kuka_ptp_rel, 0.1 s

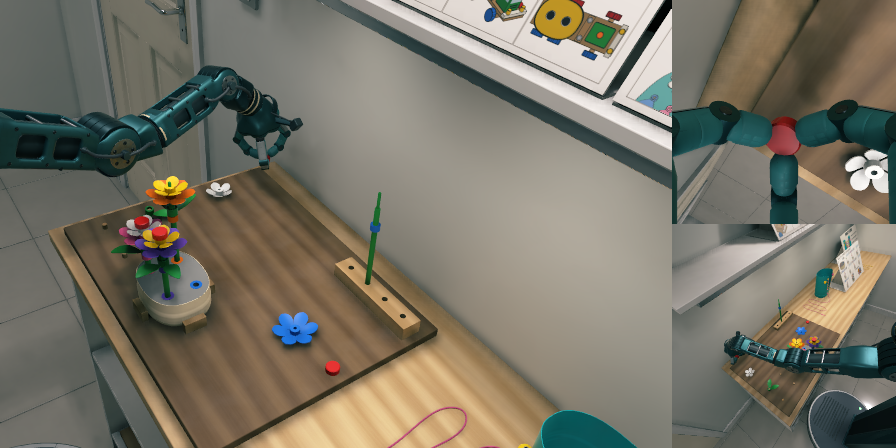R joints -19 55 47 -14 -53 -159, 728 196 886, 19 6 -98, -98 -3 -19, 18, tips 0 -17 136, 15 9 136, -15 9 136. Torso joints 608. Base. Camera 119 -850 1634, 49 62 -61, 82 -58 7

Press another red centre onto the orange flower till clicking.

PTP_REL {A1 0.00, A2 0.07, A3 0.19, A4 0.05, A5 -0.25, A6 -0.08}
GRIP(3.4)
SET_torso({t1 9.7})
